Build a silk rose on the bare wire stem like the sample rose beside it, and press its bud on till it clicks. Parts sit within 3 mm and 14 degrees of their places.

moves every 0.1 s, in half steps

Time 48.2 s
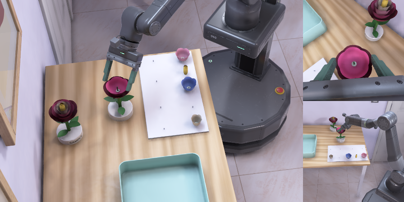C552 R461829526468576444413500550082e547741608

R530472530500494500500
R554496554500492500500
R568512569503490500500
R572520571503488500500
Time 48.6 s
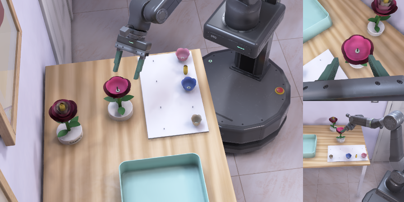C552 R471827536471577443411500545069e554735617

R572524571502486499500
R571524572502486499500
R572524571502488499500
R572524571502488499500
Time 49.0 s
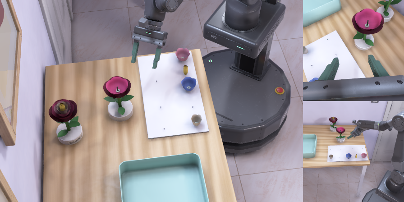C552 R487832551477577441407499536069e562730627

R572524571502488499500
R571526572503488498500
R572526571503488498500
R571524572502488499500
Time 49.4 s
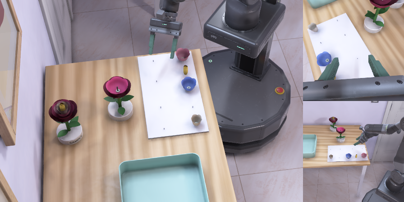C552 R502838566482578440404500528069e570726637

R572524571502488499500
R569526570502488499500
R563534562502488499500
R552542551502490499500
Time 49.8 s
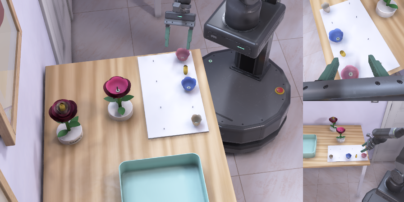C552 R517844581488578439402500519069e576725644

R529544528
R510540510
R501524502
hold
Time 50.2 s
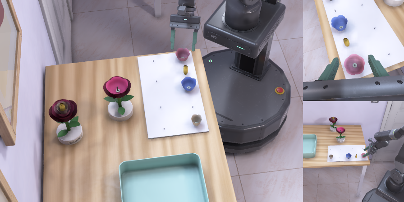C552 R521852585490578439401500517069e572725642

hold
hold
hold
R499500498
hold
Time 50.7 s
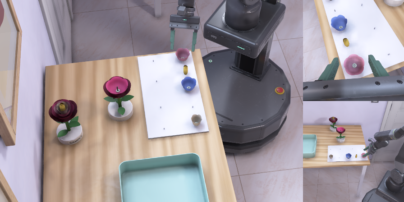C552 R520852585490578439401500517069e571725641

hold
R502500499
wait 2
R501512502500502500500
R501524504500504500500
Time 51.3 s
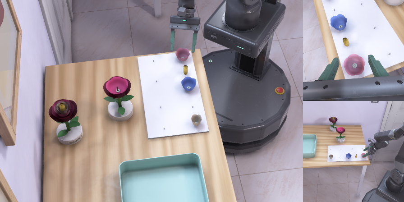C552 R521854585489578439402500518069e570726641

R501528504500504500500
R502522503
R501512502
hold
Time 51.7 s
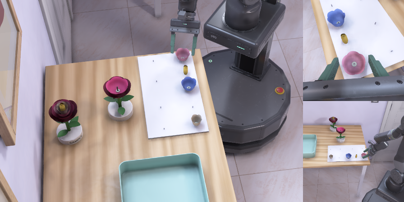C552 R521858585488578439402500519069e566727638

hold
R501500502500500500478
hold
hold
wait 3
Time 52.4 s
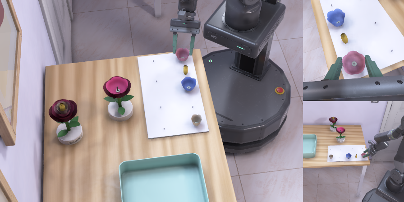C552 R521858586488578439402500519052e565727638

hold
R502500499501500502494
hold
hold
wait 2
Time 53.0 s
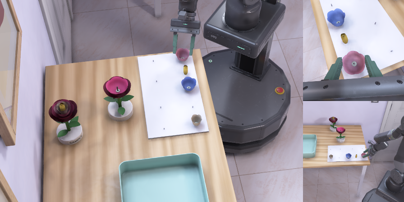C552 R521858585488579439402499519052e566727638

R500482500
R499462498
R487444487500502500500
R471438469500506500500
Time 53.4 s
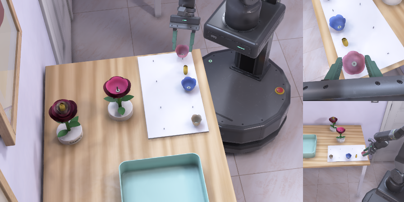C552 R519851584488579440402500520052e573725642

R452444451500508500500
R438454436500510500500
R431460430498512501500
R429460428498512501500
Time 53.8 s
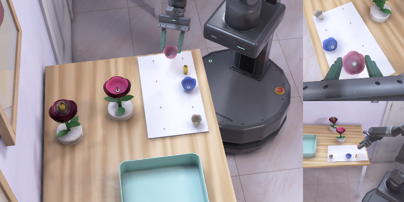C552 R507840572484579441404500527052e572726639

R431458430498512501500
R432458429498512501500
R431460430498512501500
R432460431498512501500
